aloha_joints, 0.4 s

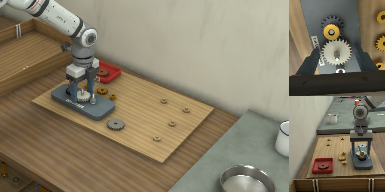R joints 13 32 98 0 49 79, 597 -126 54, 0 1 -100, 100 -5 0, 68. Torso joints 480. Base. Camera -466 -998 948, 72 43 -54, 55 -83 9
[0.234, 0.563, 1.713, 0.008, 0.864, 1.381, 0.62, 0.480, 0.000, 0.000, 0.000]

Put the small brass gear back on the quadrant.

[0.234, 0.529, 1.694, 0.008, 0.917, 1.382, 0.62, 0.480, 0.000, 0.000, 0.000]
